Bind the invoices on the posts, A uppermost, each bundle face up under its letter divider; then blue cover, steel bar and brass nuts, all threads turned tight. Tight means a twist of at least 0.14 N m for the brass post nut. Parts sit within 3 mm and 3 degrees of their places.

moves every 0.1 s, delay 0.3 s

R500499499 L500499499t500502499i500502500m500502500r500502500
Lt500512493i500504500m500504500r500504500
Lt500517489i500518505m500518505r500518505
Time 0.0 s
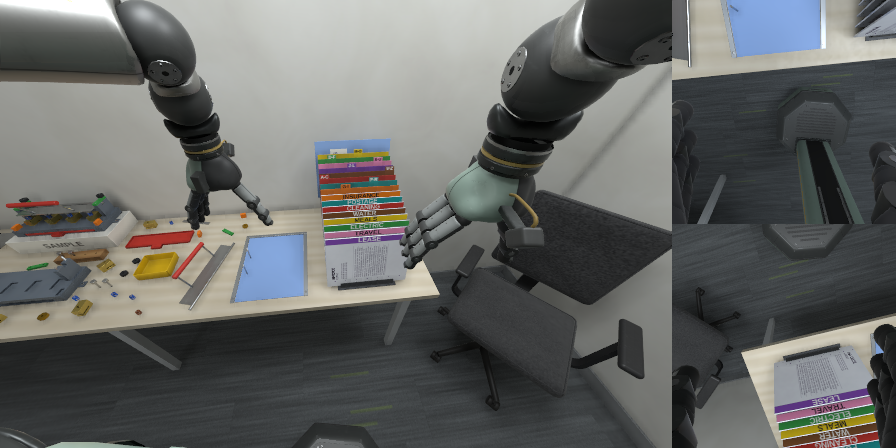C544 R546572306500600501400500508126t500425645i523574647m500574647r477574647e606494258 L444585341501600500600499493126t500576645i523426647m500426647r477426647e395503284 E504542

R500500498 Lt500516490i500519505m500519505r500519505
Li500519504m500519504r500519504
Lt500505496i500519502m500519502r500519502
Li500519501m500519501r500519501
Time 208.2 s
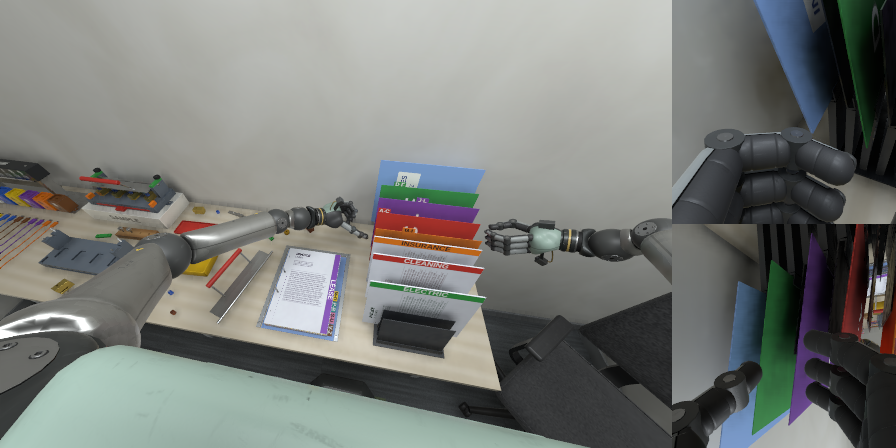C551 R620642354427545551443499418032t500474645i523523646m500523646r477524647e635584253 L519659391586532539531528409055t500594633i523522598m500522598r477522598e409605309 E510550

R496499499 L498499499
R495499498 L497499499
hold
hold
hold
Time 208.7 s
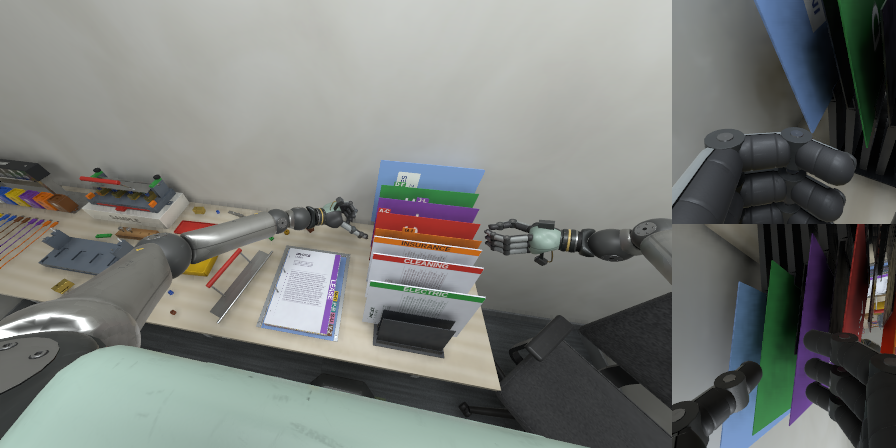C551 R620642354427545551442499418032t500474645i523523646m500523646r477524647e635584253 L519659391586532539531528409055t500594633i523522598m500522598r477522598e409605309 E510550

Rt500488500i500491500m500491500r500491500 L499499500
Rt500483500i500483494m500483494r500483494
R498498499i500483494m500483494r500483494
Ri500484493m500484493r500484493
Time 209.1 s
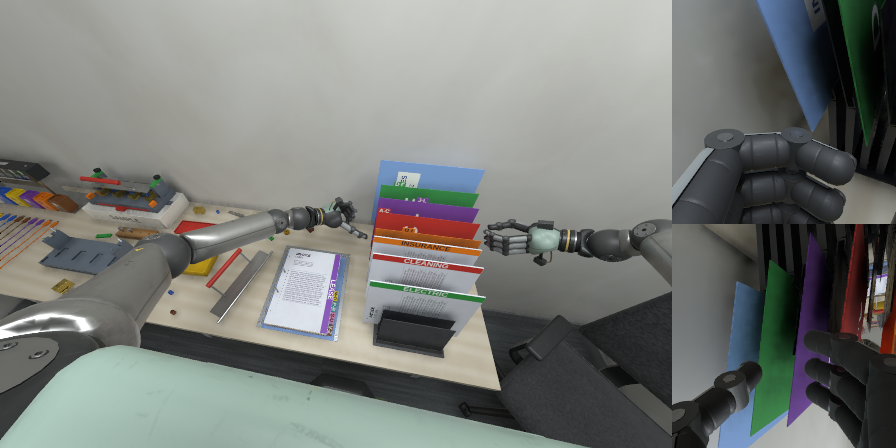C551 R619642354427545551442499418032t500474645i523523646m500523646r477523647e635584252 L518659391586532539531528409055t500594633i523522598m500522598r477522598e409605309 E510550

Ri500485492m500485492r500485492
Ri500485491m500485491r500485491
Ri500487491m500487491r500487491
Ri500491492m500491492r500491492
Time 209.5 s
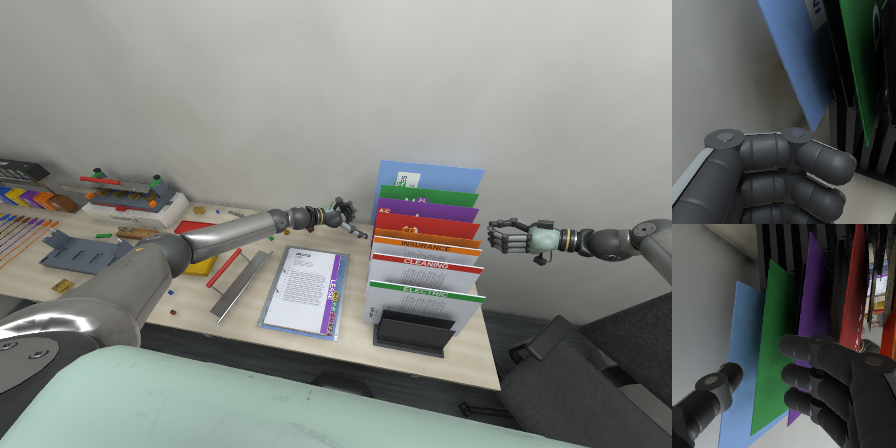C551 R619642354427545551442499418027t500459645i523504640m500503640r477504640e635584253 L519659391586532539531528409055t500594633i523522598m500522598r477522598e409605309 E510550

Ri500494493m500495494r500495493
Ri500497496
Rm500499498r500499498
hold
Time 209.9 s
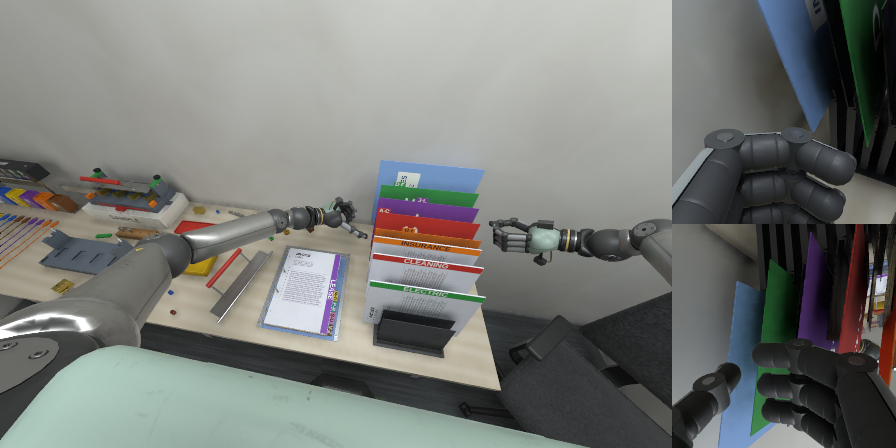C551 R619642354427545551442499418014t500458645i523489629m500489629r477489630e635584253 L519659391586532539531528409055t500594633i523522598m500522598r477522598e409605309 E510550

hold
R496499499 L500499498501498500500
R492499500 L502498497502497500500
R487498500 L506497495502495501500
R483498501 L510496494503494501500
R483499501 L515497493503495500500
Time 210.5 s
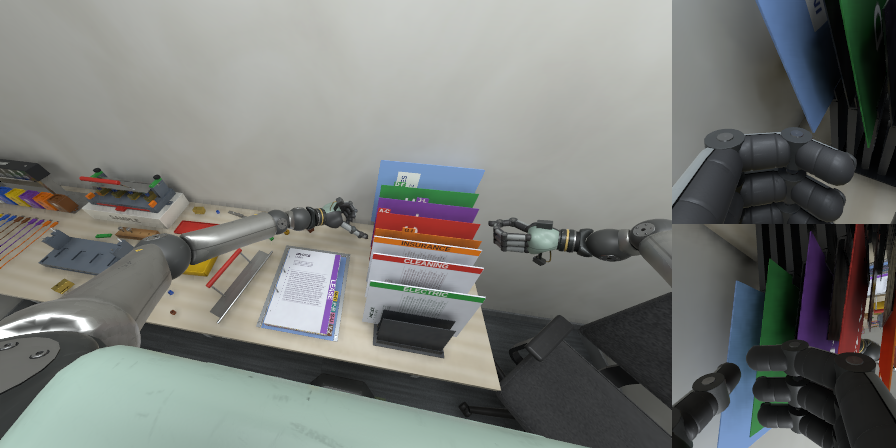C551 R618642354427545551442499418012t500457645i523487627m500487626r477487626e635584252 L519659391586531541532529410055t500594633i523522598m500522598r477522598e409606309 E510550

R482499501 L518498493502496500500
R484499502 L520498493501497500500e513504503
R486498502 L518498494501498500500
R489499501 L514498496501499500500
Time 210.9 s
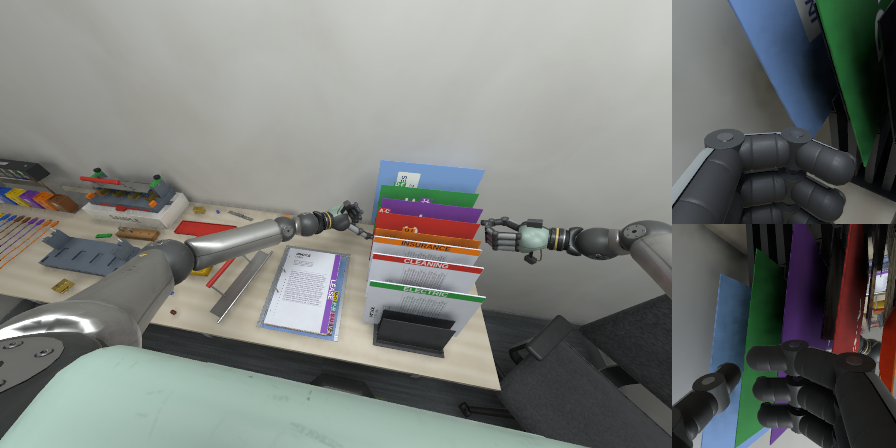C551 R612642355427545551442499418012t500457645i523487627m500487626r477487626e635587250 L525658389582530548539533414055t500594633i523522598m500522598r477522598e410608307 E510550

R493498500 L508499496501499500500
R495498499
R497499498 Lt500499501
hold
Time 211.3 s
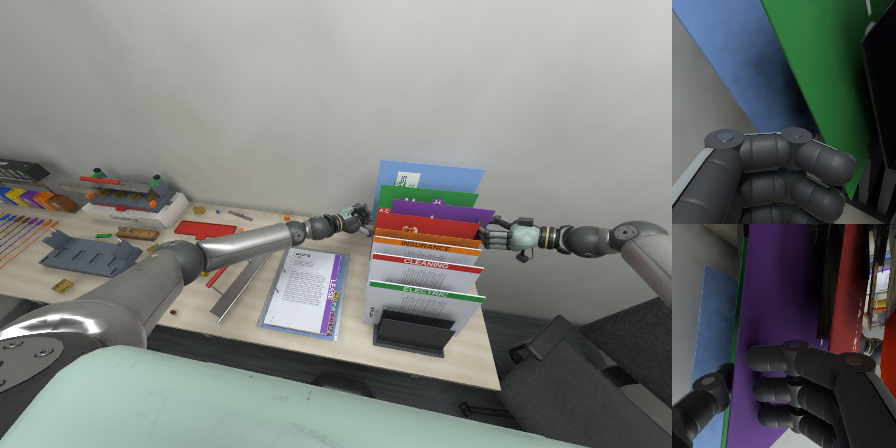C551 R607642356427545551442499418012t500457645i523487627m500487626r477487626e635588248 L532657387581530551541534415055t500594633i523522598m500522598r477522598e414610308 E510550

L499499500t500500501
Lt500501500
hold
Lt500499500
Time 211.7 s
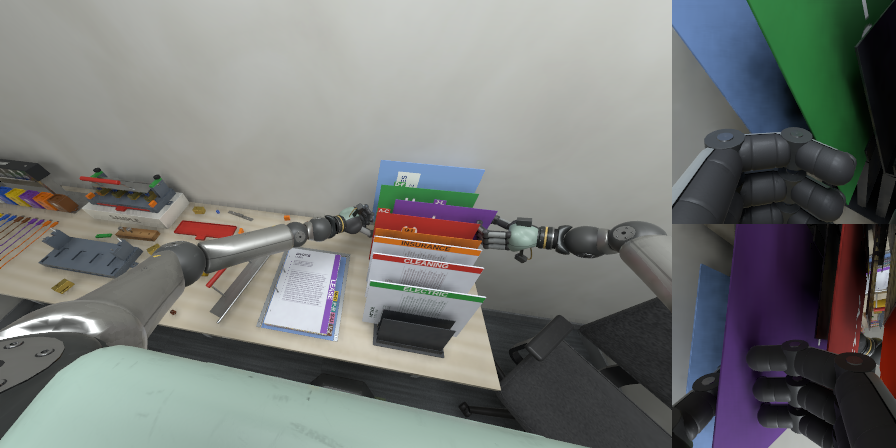C551 R607642356427545551442499418012t500457645i523487627m500487626r477487626e635589248 L532657387580530551541534416054t500594633i523522598m500522598r477522598e415611308 E510550

Lt500500499
Rt500510500 Lt500501498
Rt500519502 Lt500500499
Rt500526496 L499499499
Rt500526495 Lt500500501
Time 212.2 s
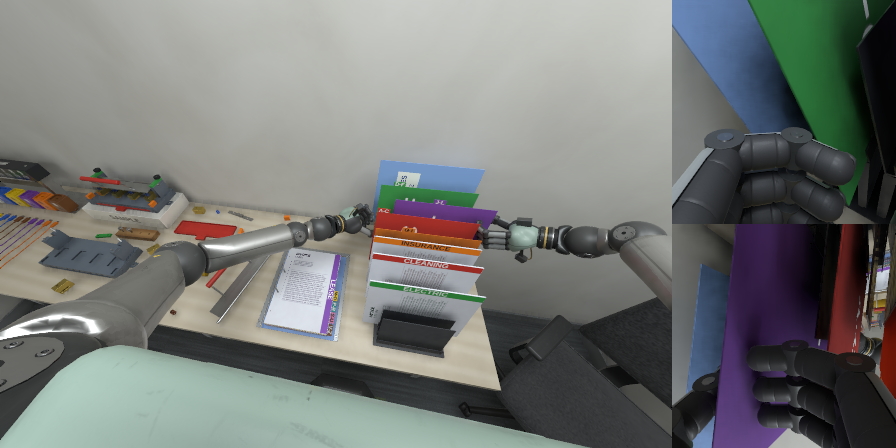C551 R607642356427545551442499418012t500458645i523487627m500487626r477487626e635589248 L532657387580530551541534416055t500594633i523522598m500522598r477522598e415611308 E510550

Rt500527491
Rt500527489i500499499m500499500r500498499
Rt500528487i500497498m500497499r500496498 Lt500497502
Rt500529485i500495498m500494499r500493498 Lt500496502
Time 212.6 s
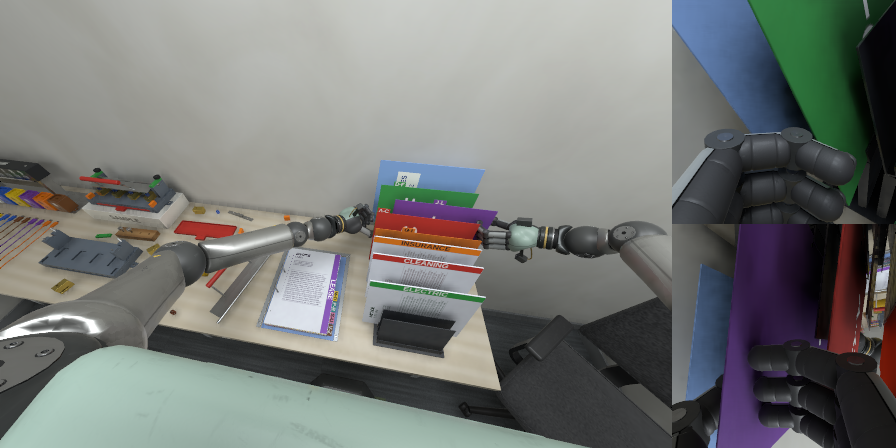C551 R607642356427545551443499418000t500477645i523488627m500488627r477488627e635589248 L532657387580530551541534416055t500595632i523522598m500522598r477522598e415611308 E510550

Ri500492497m500492498r500491497 Lt500496502
Ri500491496 Lt500496501
Ri500491496m500491498
Lt500499500
Lt500501501
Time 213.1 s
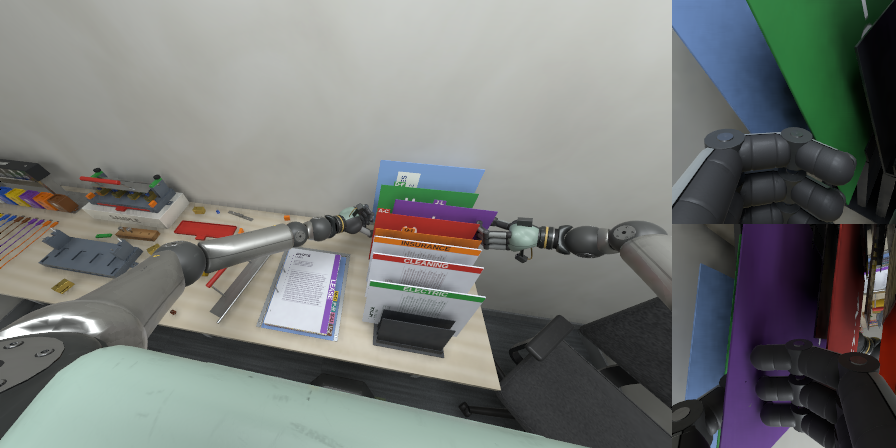C551 R607642356426545551443499418000t500478644i523489627m500489627r477489627e635589248 L532657387580530551541534415052t500591635i523522598m500522598r477522598e415611308 E510550

L498499500t500500502
R499496501500500500500 L492499500t500498503
R499491501 L485499501t500496504
R499483502500499500500 L473499504t500500499
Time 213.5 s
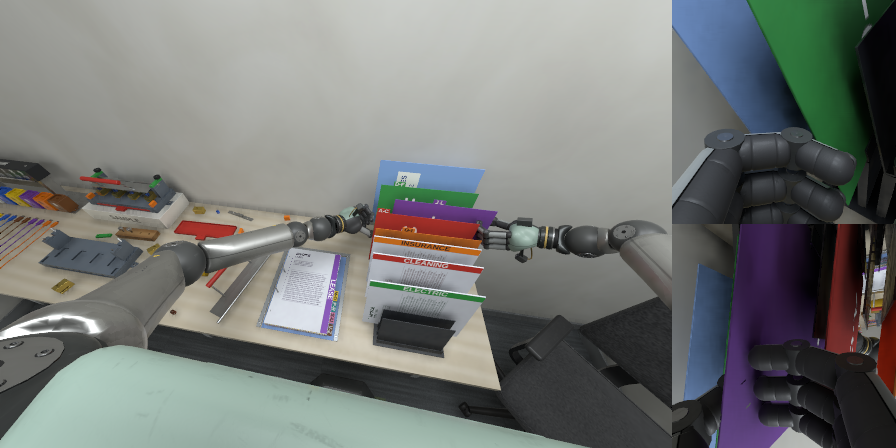C551 R607642356426545550443499418000t500477645i523488627m500488627r477488627e635588249 L532657387580530551541534416051t500591635i523522598m500522598r477522598e415611308 E510550

R500475503499498501500 L462499503500500500500t500503497
R500465506 L457499496499501501500t500505496e470488493
R500458507500499501500 L457498486498503502500e466484491
R502451508 L457497475498504503500t500503498e462483486
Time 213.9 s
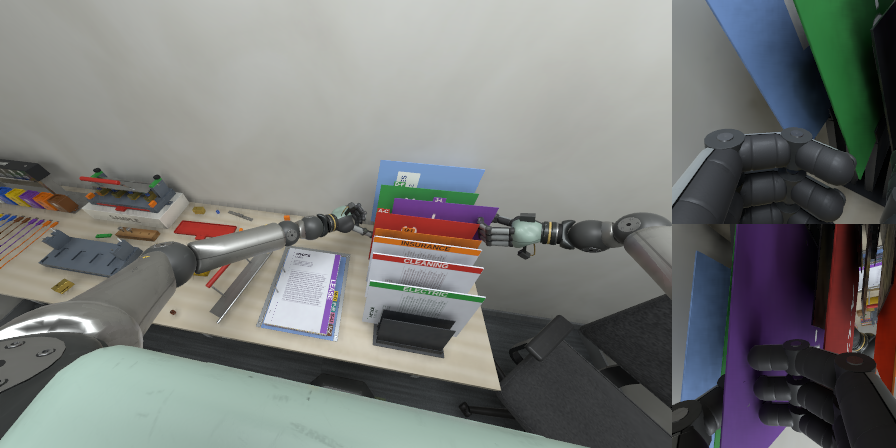C551 R606637356424545548446497416000t500477645i523487627m500488628r477488628e634587250 L524657388580530552541534416049t500589637i523522598m500522598r477522598e410610307 E510550

R502448509501501502500 L459497467497505503500e461481483
R501447510 L459497463497506503500
R501447510501501502500e501473511 L459496463497506503500
R501447511e500468511 L459496463496506504500
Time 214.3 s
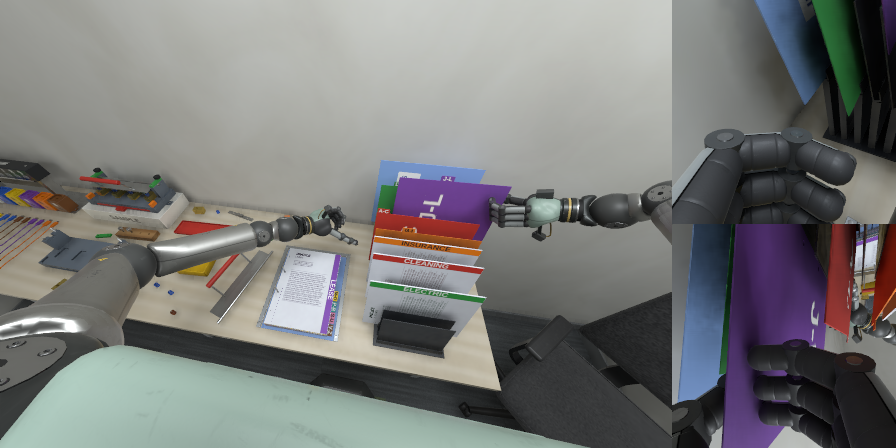C551 R607618360423544546447496415000t500477645i523487627m500487628r477488629e635579255 L505657381581534547536533413054t500594634i523522598m500522598r477522598e395603301 E510550

R500450509500501502500i500500498m500499497r500499496e499469509 L459497463496506504500
R491456505500501503500i500499497m500499496 L459497463497506503500
R481463500500502503500i500499496m500499496 L459497463497506503500
R468475492499503503500i500496495m500496494r500495493 L460496463497506504500
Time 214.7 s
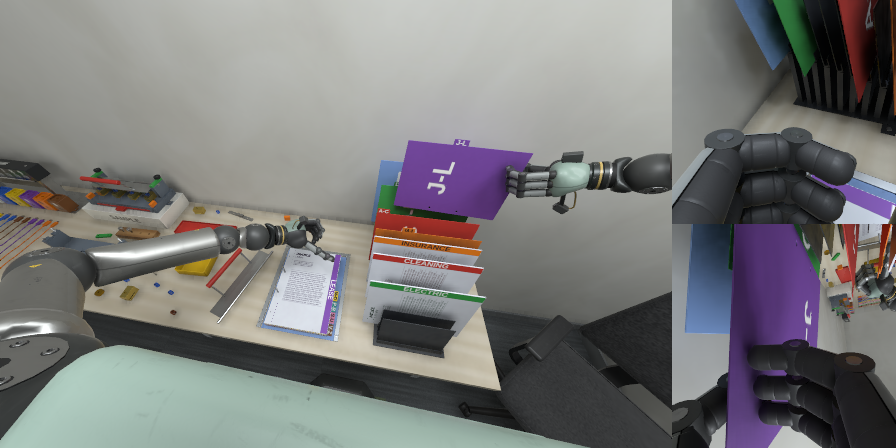C551 R609596365422542547447495416000t500476645i523487628m500487628r477488629e636568259 L488655365583541538527531409055t500594633i523522598m500522598r477522598e378593292 E510550

R458483486498503503500i500492496m500492494r500491492 L460496462496506504500
R453487484498503504500i500491498m500491496r500490493 L460496463496506503500
R451488484499504504500 L460497465497506503500
R450492484498504504500 L459500469497507504500
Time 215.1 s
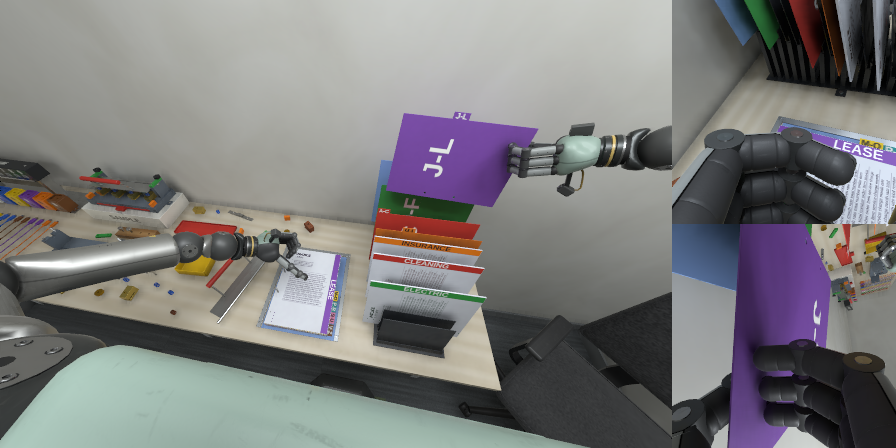C551 R598582364422540549444492418000t500481643i523491626m500491626r477492627e638565256 L470654348583548529517527405055t500594633i523522598m500522598r477522598e366581280 E510550

R451497483497505506500i500495499m500494499r500493498 L458503475496507504500
R454508484496507508500i500493498m500492498r500492498 L457510489496507504500
R457518485494509509500i500491497 L456517500496508505500
R459526486493510510500m500491497r500491496 L457520508496508505500
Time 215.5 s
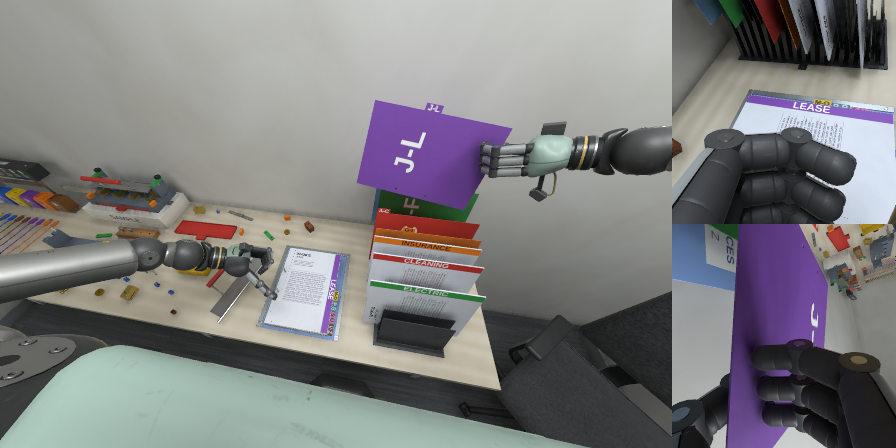C551 R577578358423537552440486421000t500479644i523489627m500490627r477490627e640572248 L452654334582554519507523403055t500594633i523522598m500522598r477522598e359568270 E510550

R460530486493511512500i500491496m500491496r500490494 L460519512496507505500
R460531485493512512500i500491495m500490495r500489492 L470515509496505504500
R461530485493512512500 L482509505498503503500
R460531484493512512500 L491504501
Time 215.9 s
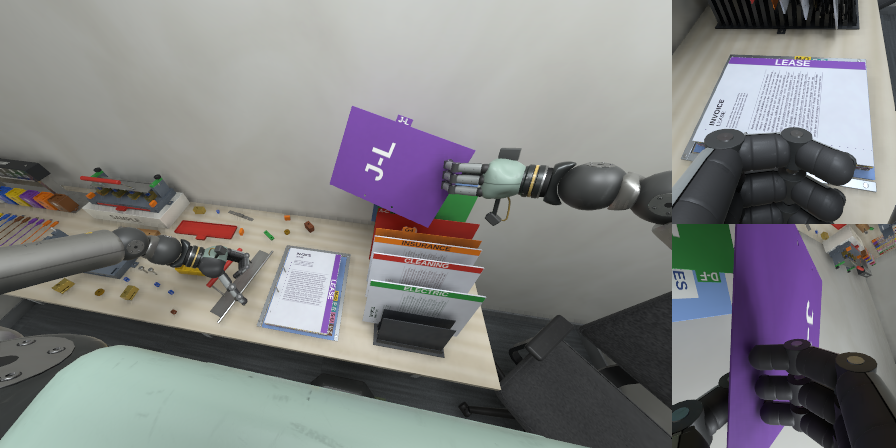C551 R558587352427532560432470433000t500477645i523488628m500488628r477489629e641578241 L433662334579560506495517402055t500594633i523522598m500522598r477522598e359567269 E510550

R460532484492512512500 L498501499500501501500
R460532485492512512500
R460532486493512511500
R460531486493512511500
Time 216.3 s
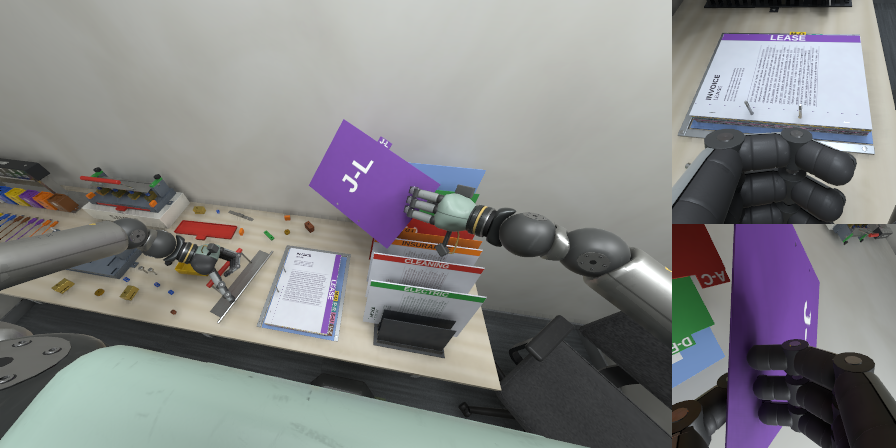C551 R540601347434527570428451451000t500476645i523487628m500487628r477487629e638590238 L425666337578563502490514402055t500594633i523522598m500522598r477522598e361571273 E510550

R460531486493512511500
R460531485493512511500
R461531485493513511500
R460531485492513511500
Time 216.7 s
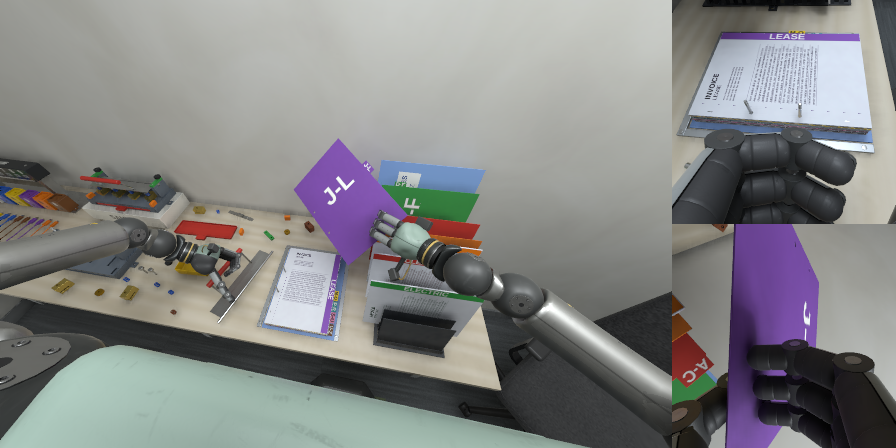C551 R522615341443525578431434471000t500476645i523487628m500487628r477487629e627609238 L425666337577563501490514402055t500594633i523522598m500522598r477522598e361571273 E510550

R461531485492512511500
R466531484493512511500
R471532482494512511500
R479531478494512511500
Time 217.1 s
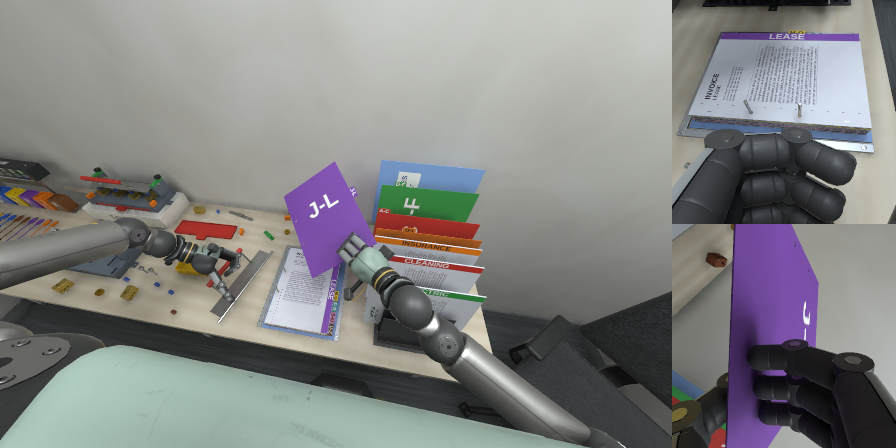C551 R505629336453526584440420492000t500476645i523487628m500487628r477487629e602632231 L426666337577563501490514402055t500594633i523522598m500522598r477522598e361571274 E510550

R484532475493512510500
R487532474494511510500
R488532474494511510500
R488532474493511510500
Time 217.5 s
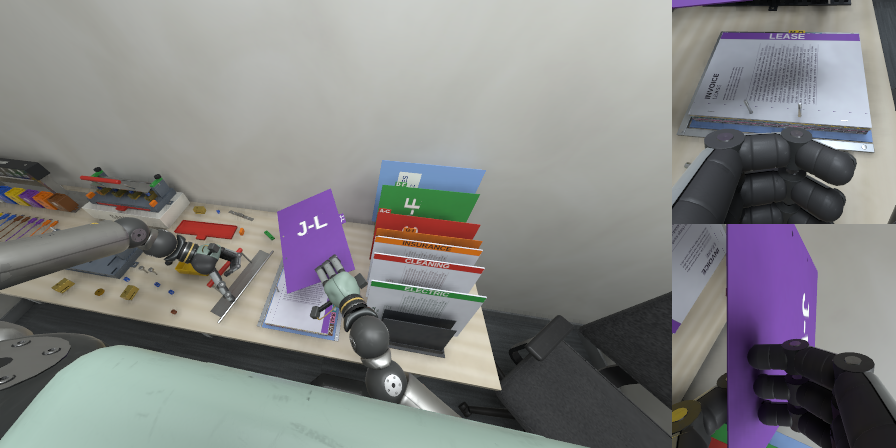C551 R494644328464529589454412511000t500476645i523487628m500487629r477487628e579642217 L426666337577563501490514402055t500594633i523522598m500522598r477522598e362571274 E510550

R487532474493511510500
R488531475494510509500
R490530477495509509500
R493526483496507506500
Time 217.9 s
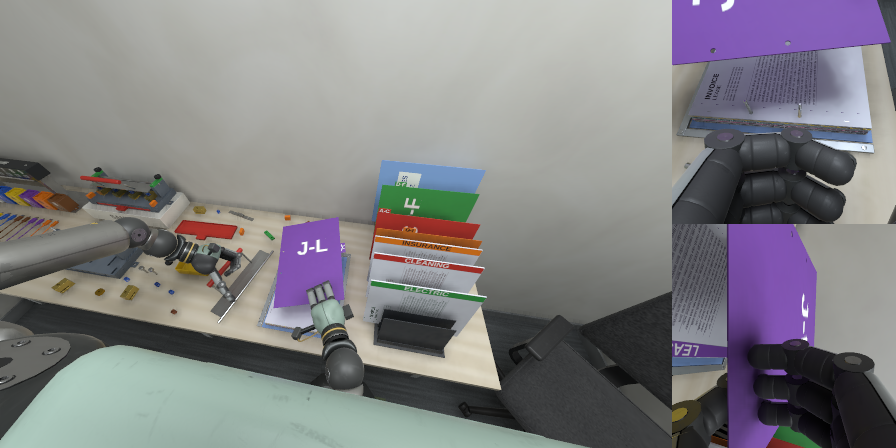C551 R488659317475534591471408526000t500476645i523487628m500487629r477487628e565642204 L426666337577563501490514402055t500594633i523522598m500522598r477522598e362571274 E510550

R496522489497504504500
R499516495499502502500
R500510498
hold
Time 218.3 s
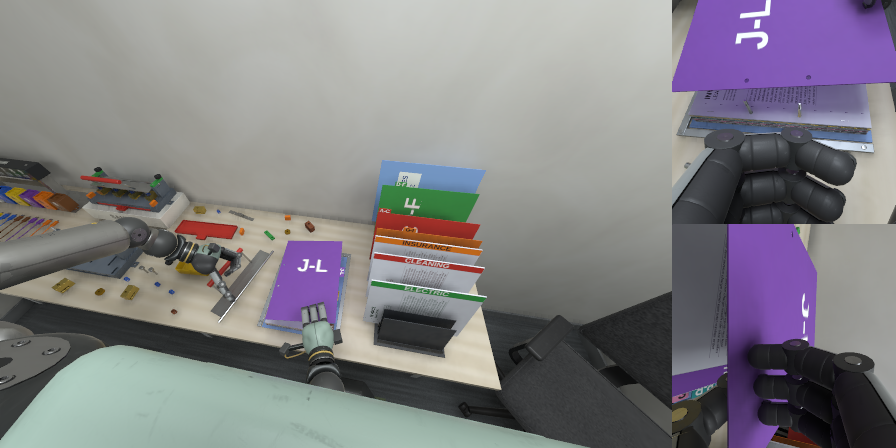C551 R483672308482538591485408536000t500476645i523487628m500487629r477487628e556640196 L426666337577563501490514402055t500594633i523522598m500522598r477522598e362571274 E510550

hold
hold
R501499499
hold
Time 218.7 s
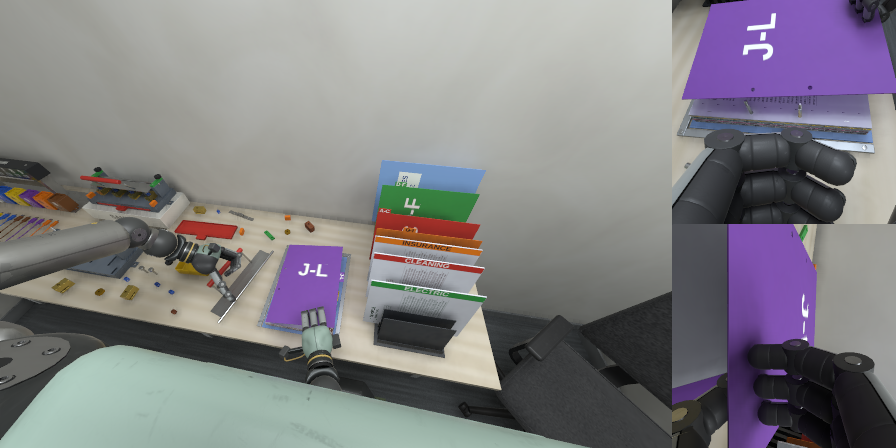C551 R483676308483539591486408537000t500476645i523487628m500487629r477487628e555640196 L426666337577563501490514402055t500594633i523522598m500522598r477522598e362571274 E510550

hold
hold
hold
R502499499 L502499498
R503499499
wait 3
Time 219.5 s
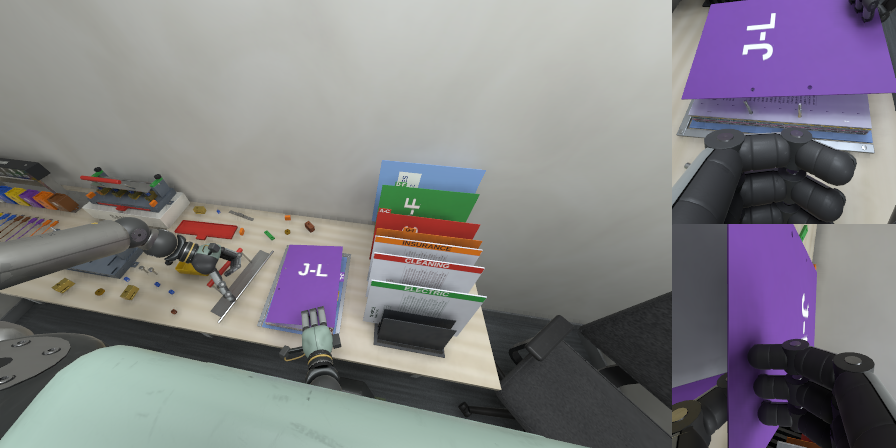C551 R483676308482539590486408537000t500476645i523487628m500487629r477487628e555640196 L426666337577563501490514402055t500594633i523522598m500522598r477522598e362571274 E510550

R498500499
R495501500501502500500
R491503502501504500500
R489505502501504500500
R490503502501503500500
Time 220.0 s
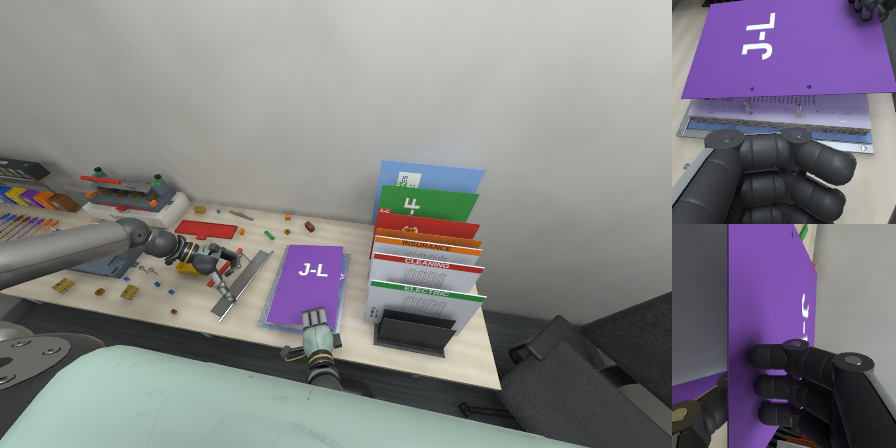C551 R483676308482539590486408537000t500476645i523487628m500487629r477487628e555640196 L426666337577563501490514402055t500594633i523522598m500522598r477522598e362571274 E510550

R494501501501502500500
R498501500
R500500499
hold
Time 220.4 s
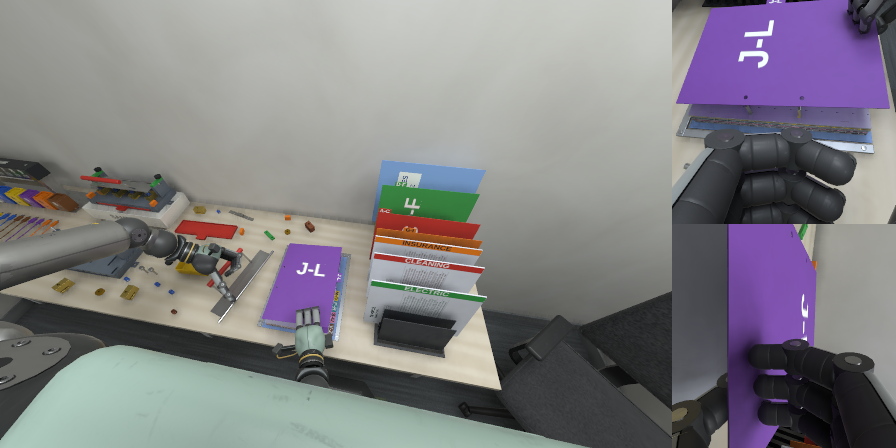C551 R479678309487538592488408536000t500476645i523487629m500487629r477487628e547640197 L426666337577563501490514402055t500594633i523522598m500522598r477522598e362571274 E510550

hold
hold
R501499498500501500500
R501500498
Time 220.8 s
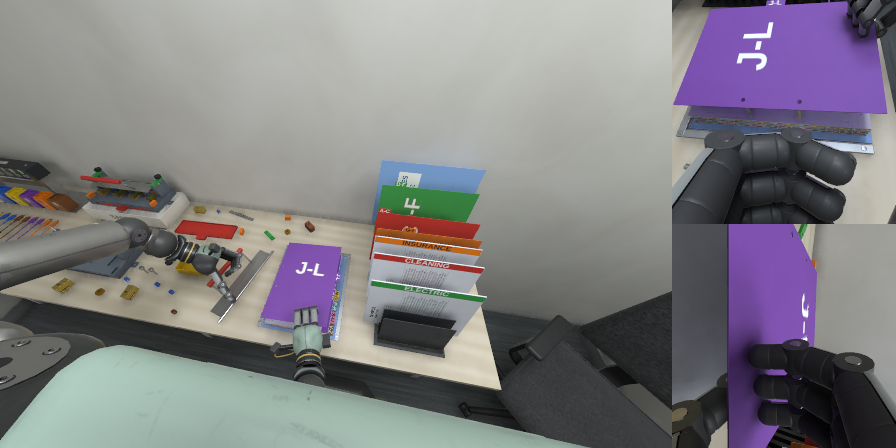C551 R478678309488538592488408536000t500476645i523487629m500487629r477487628e546640198 L426666337577563501490514402055t500594633i523522598m500522598r477522598e362571274 E510550

R500503499
R500505499
R501506499
R501507499
R501507499
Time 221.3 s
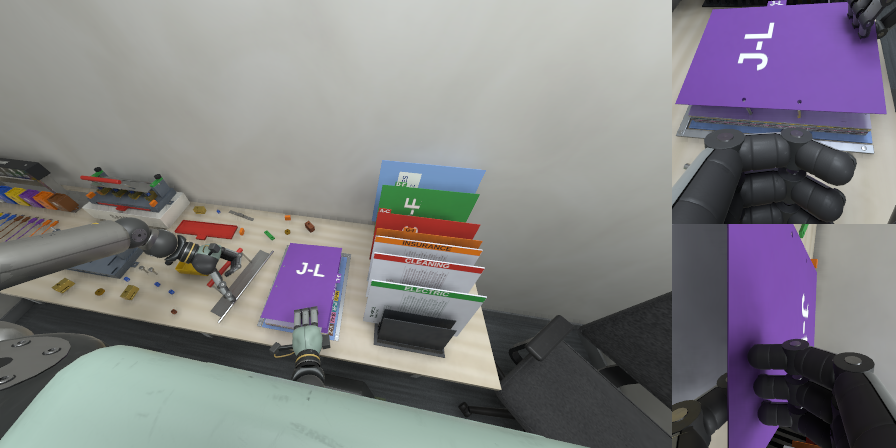C551 R478679309489538592489408537000t500476645i523487629m500487629r477487628e545640198 L426666337577563501490514402055t500594633i523522598m500522598r477522598e362571274 E510550

R501505499
R501502499
hold
hold
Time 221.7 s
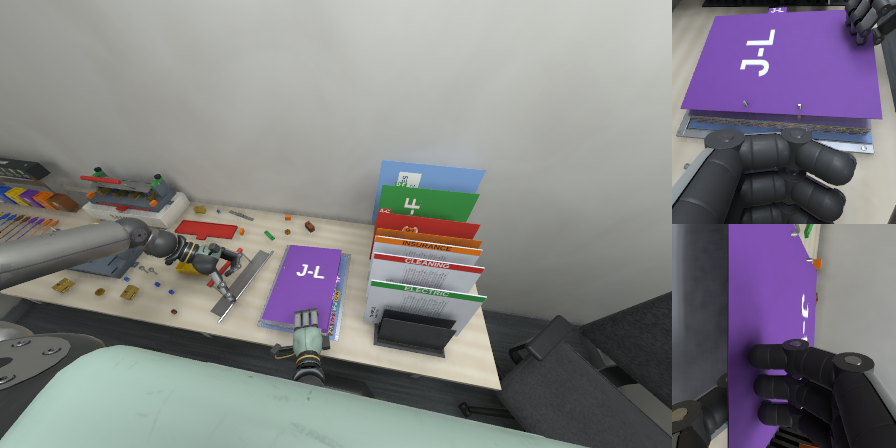C551 R478682309489538592489408537000t500476645i523487629m500487629r477487628e545640198 L426666337577563501490514402055t500594633i523522598m500522598r477522598e362571274 E510550

R501503499e500501505
R501508499
R501510499 L501499499
R500508499
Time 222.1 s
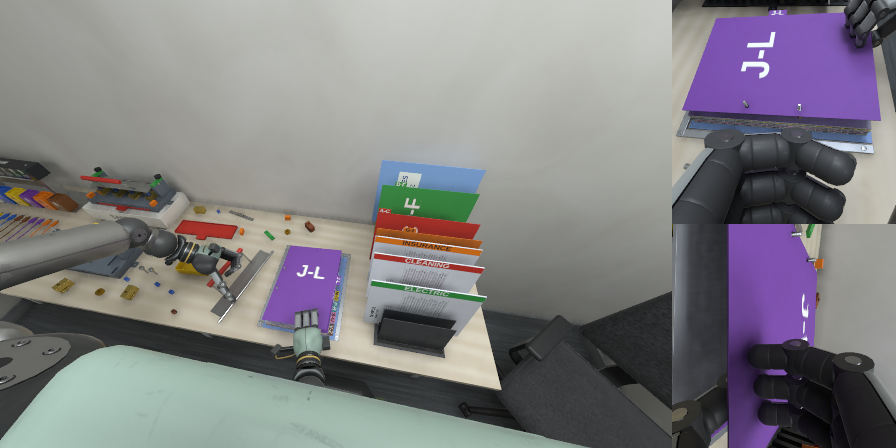C551 R478683309489538592489408537000t500476645i523487629m500487629r477487628e545640198 L426666337577563501490514402055t500594633i523522598m500522598r477522598e362571274 E510550

R501505498
R501501498
hold
hold
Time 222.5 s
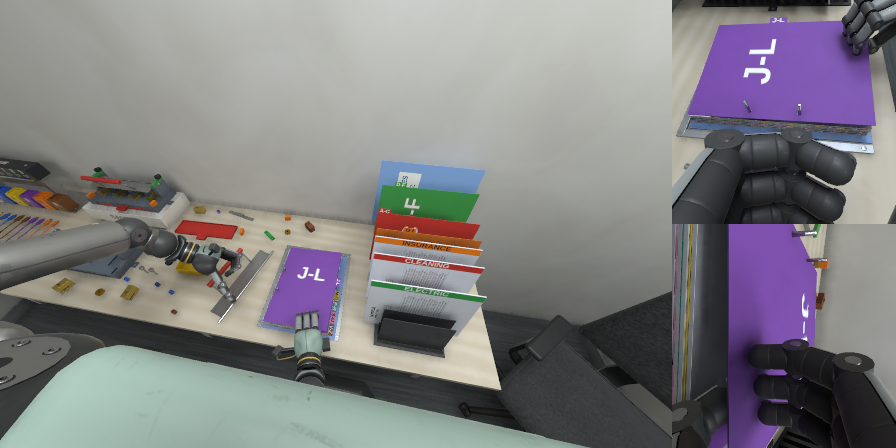C551 R478688309489538592489408537000t500476645i523487629m500487629r477487628e545640200 L426666337577563501490514402055t500594633i523522598m500522598r477522598e362571274 E510550

Rt500517494i500500499m500500499r500500499
Rt500499500i500499500m500499500r500499500
Ri500500501m500500501r500500501
Rt500499500r500500501
R500499496t500500499i500501500m500501500r500501500
R499499491t500499499i500503501m500503501r500503501
R498499483t500495499i500514507m500513506r500512506
R498498477t500494500i500523512m500522512r500522512
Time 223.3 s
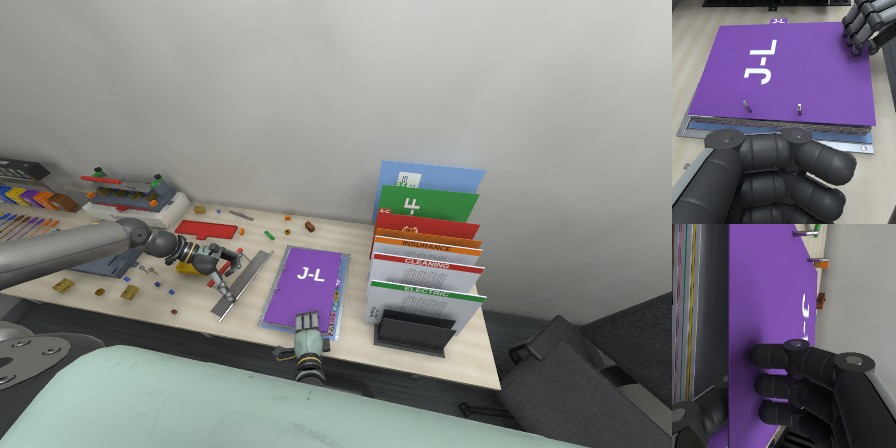C551 R478688309489538592489408537000t500474645i523488629m500488630r477488629e545640200 L426666337577563501490514402055t500594633i523522598m500522598r477522598e362571274 E510550

R503495474501499499500i500524512m500524512r500524512
R511493475502497497500t500497500i500521509m500522509r500522510e522500490
R524490477504493493500i500514506m500515506r500516507e541501493 L503498499
R536486480505490491500t500501501i500509504m500510504r500510504e555498491 L507496498500499499500
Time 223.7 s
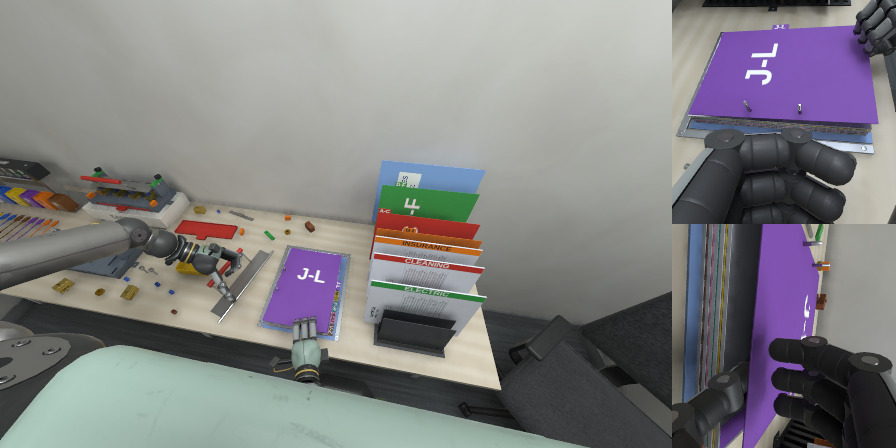C551 R477687301489538592489408537016t500469645i523504638m500503638r477503638e545639196 L426666337577563501490514402055t500594633i523522598m500522598r477522598e362571274 E510550

R544483481506489490500t500503500i500505502m500505502e563493492 L517490495501498498500
R547482481507488489500t500504500i500503501r500503501 L528485490502496497500
R548482483507488488500t500504500m500502500 L537481487503495496500
R549484484507488488500m500501500 L544478487503494495500
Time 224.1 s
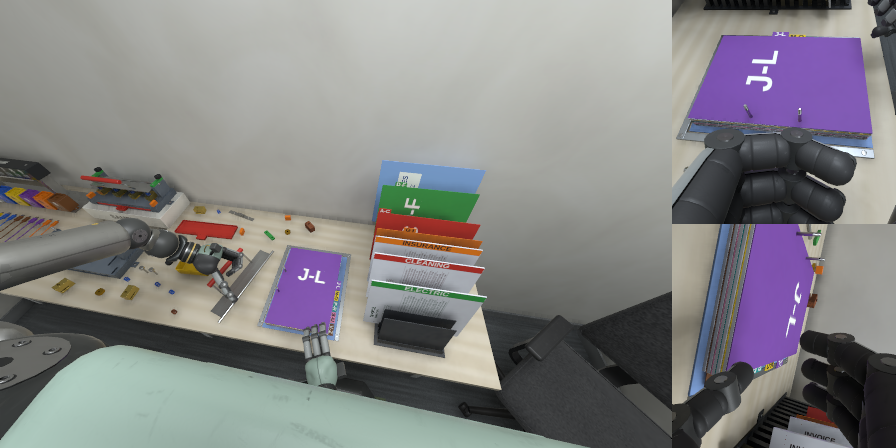C551 R489682292482534592474408529036t500468645i523521646m500522646r477522646e562638191 L429665336578562502491514401055t500594633i523522598m500522598r477522598e362571274 E510550

R550486486507488488500t500503500 L547482494503494494500
R551488489507488488500t500503500 L546489502503495494500
R551490491507489489500 L546498512503495495500
R552491491507488489500 L546505521503495495500e513525524
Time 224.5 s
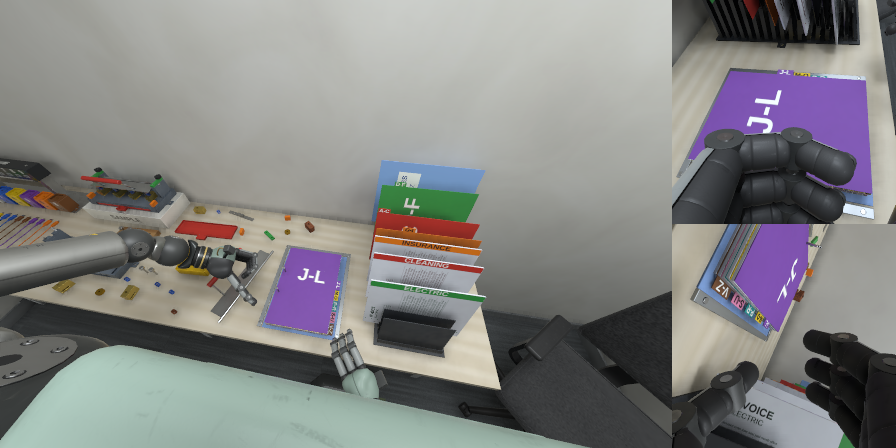C551 R510675285470529591454412513034t500472645i523523647m500524647r477524647e592631190 L445657332581557510499519402055t500594633i523522598m500522598r477522598e359567270 E510550

R552491490507488488500 L546509525503495495500e517529527
R553491491507488488500 L546509526503495496500
R553491491507488489500 L546511524502494496500
R552490490507488489500 L546510525503494495500
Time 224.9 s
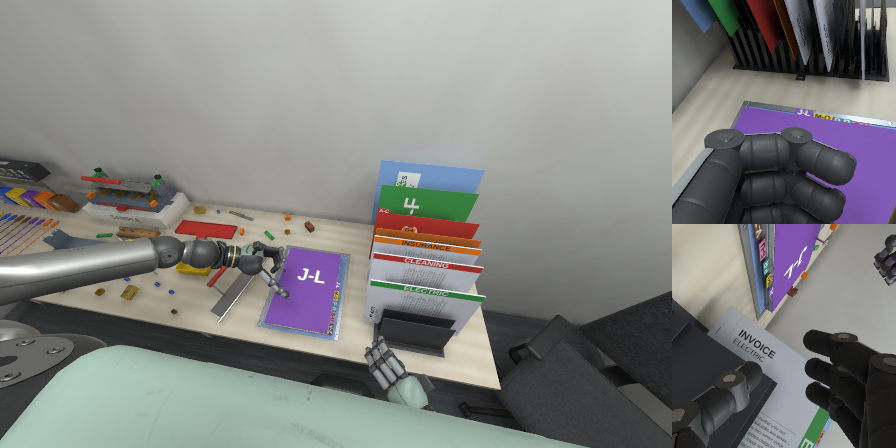C551 R532670280459527587438422495032t500474645i523523647m500524647r477524647e618613194 L465657339585550519508522403055t500594633i523522598m500522598r477522598e363575276 E510550

R551490490507488488500 L546509526503495495500
R551491490507488488500 L545510525503495496500
R551491492507488489500 L544510524503495496500
R552492495507488488500 L543510521503495496500e534527517
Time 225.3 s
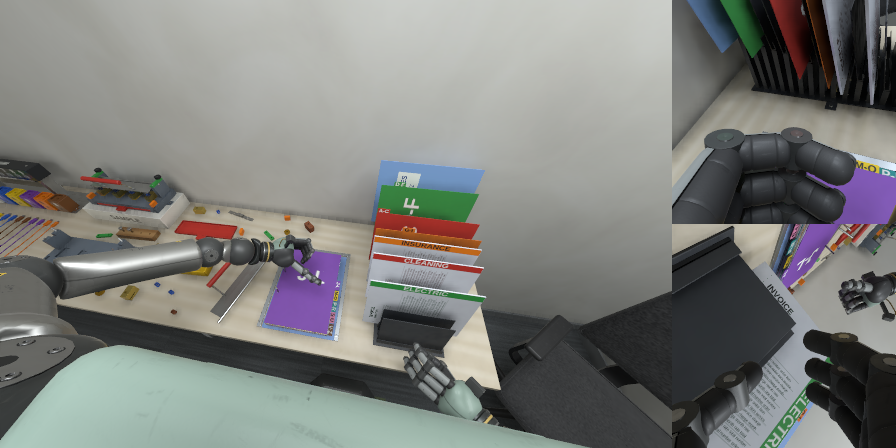C551 R554666276448527581428435475032t500474645i523523647m500524647r477524647e635590200 L485661351586543527518525405055t500594633i523522598m500522598r477522598e372589286 E510550

R551494500507488488500 L538509513503495496500e531524512
R551496505507488488500 L532509506503495496500e526522506
R550497508507488488500 L522508500
R550497510507488488500 L513505497501498499500
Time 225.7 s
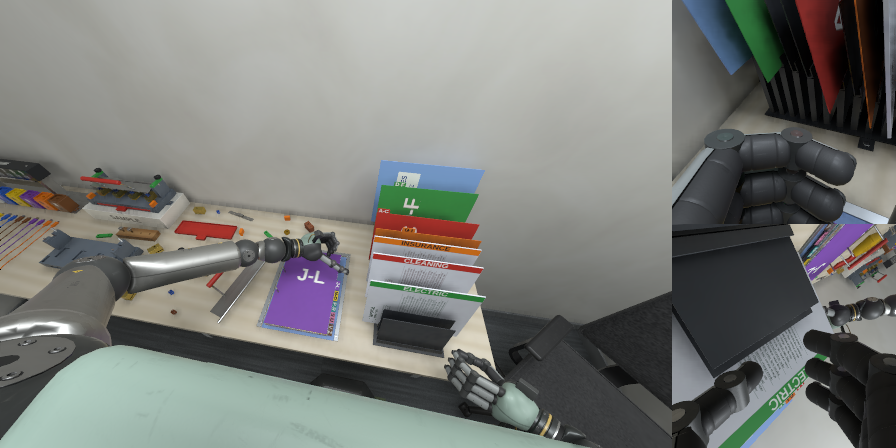C551 R577663273438530573424453455032t500474645i523523647m500524647r477524647e642570207 L505666361587536535526527407055t500594633i523522598m500522598r477522598e387603294 E510550

R548497513507488488500
R543497517506488488500 L500500498500499499500
R534493526506489489500
R523490535505491490500
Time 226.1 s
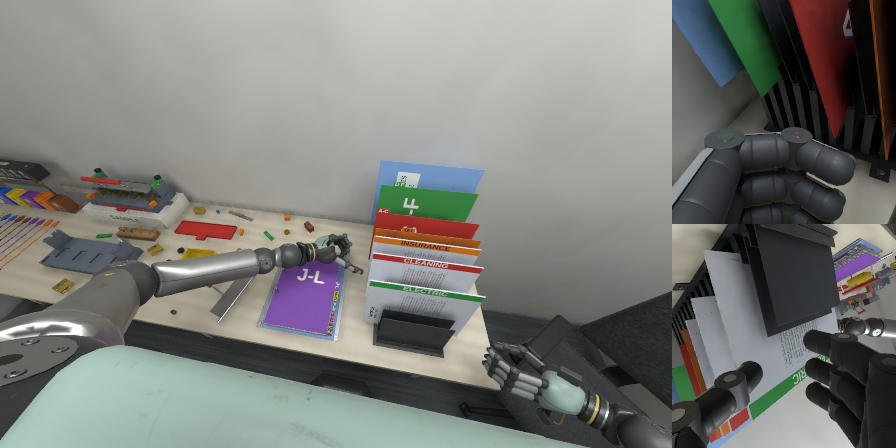C551 R599662277431534564427472437032t500474645i523523647m500524647r477524647e643560211 L514669362586532539531528409055t500594633i523522598m500522598r477522598e395610296 E510550

R515488544505492491500
R509486549505492491500
R505485550503493493500
R502485549502495494500
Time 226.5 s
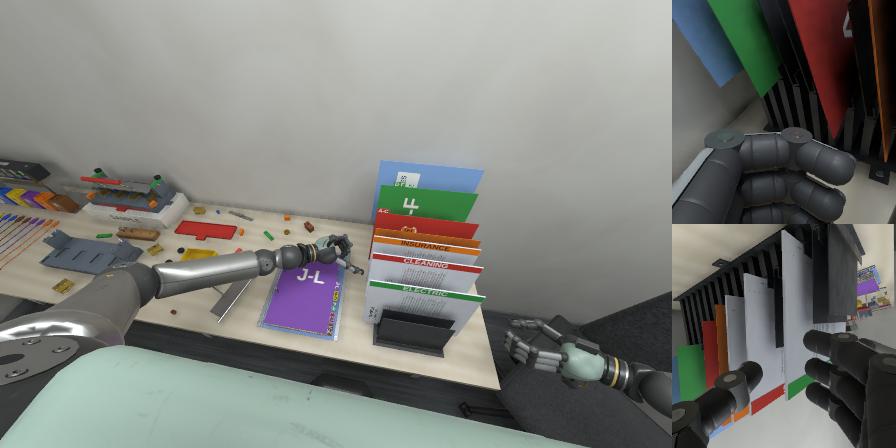C551 R613659290428540556435489425032t500474645i523523647m500524647r477524647e644558212 L514669362586532540531528409055t500594633i523522598m500522598r477522598e395611296 E510550

R499485547
R496487542500499498500
R495490531
R496493519
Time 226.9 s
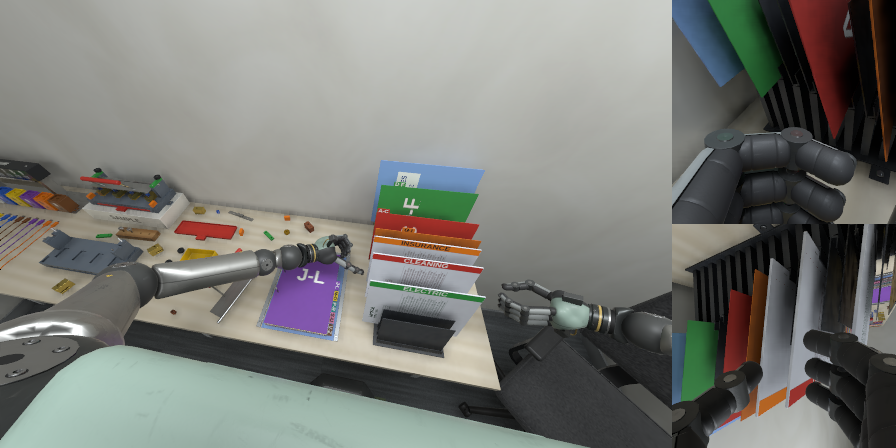C551 R616652312427544552442499419032t500474645i523523647m500524647r477524647e643567214 L514669362586532540531528409055t500594633i523522598m500522598r477522598e395611295 E510550

R497497508
R498499501
hold
hold
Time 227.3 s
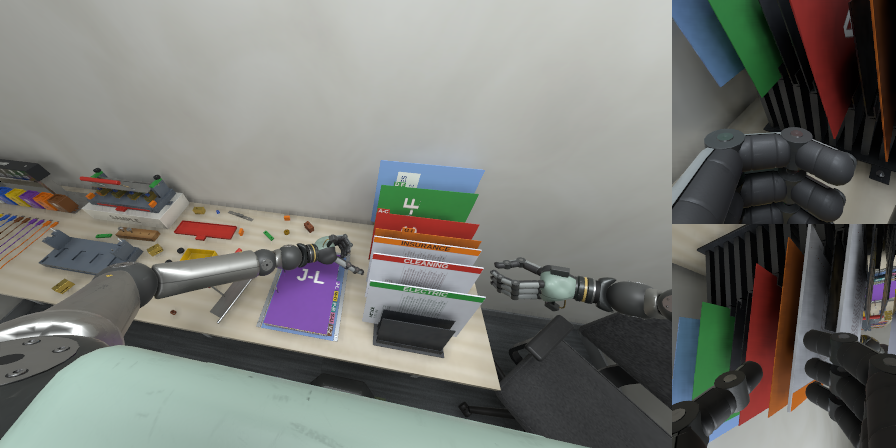C551 R615649325427545551442500418032t500474645i523523647m500524647r477524647e642578220 L514669362586532540531528409055t500594633i523522598m500522598r477522598e395610295 E510550

hold
hold
R498499499 L498499500
R497499498 L497499500
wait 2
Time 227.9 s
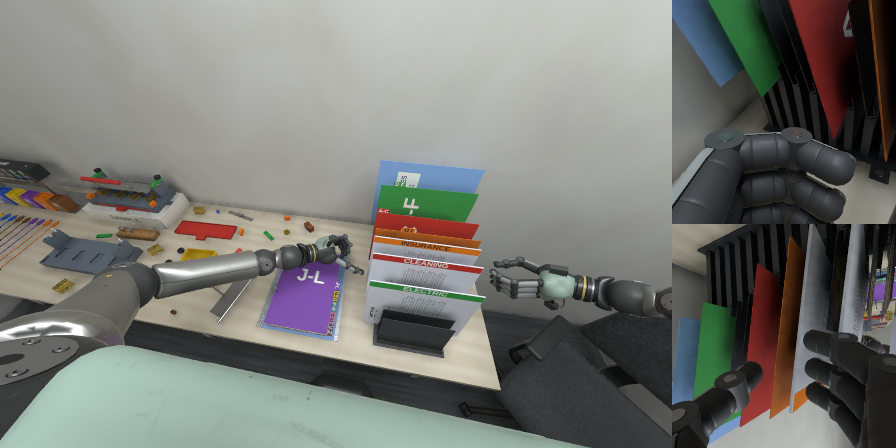C551 R615649325427545551442499418032t500474645i523523647m500524647r477524647e642578221 L514669362586532539531528409055t500594633i523522598m500522598r477522598e395611295 E510550

hold
Rt500483500i500489499m500489499r500489499
Ri500483494m500483494r500483494
Ri500483494m500483494r500483494
Ri500484493m500484493r500484493
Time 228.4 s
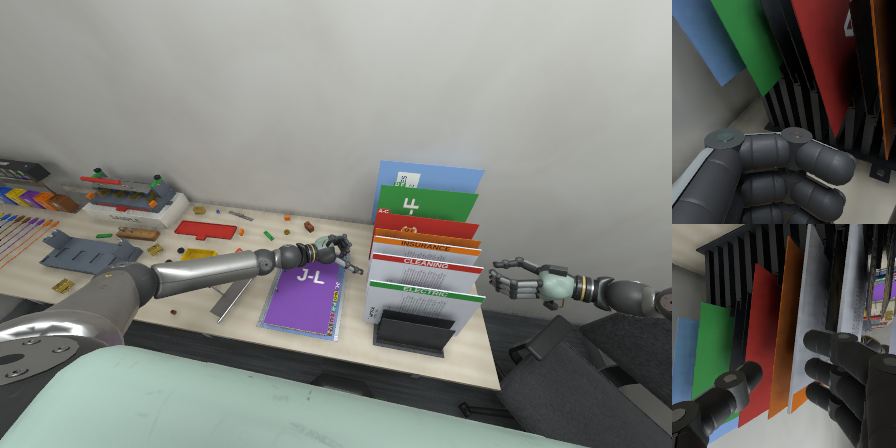C551 R614649325427545551442499418032t500474645i523523647m500524647r477524647e642578220 L513669362586532540531528409055t500594633i523522598m500522598r477522598e395610295 E510550

Ri500485492m500485492r500485492
Ri500485491m500485491r500485491
Ri500488491m500488491r500488491
Ri500492492m500492492r500492492
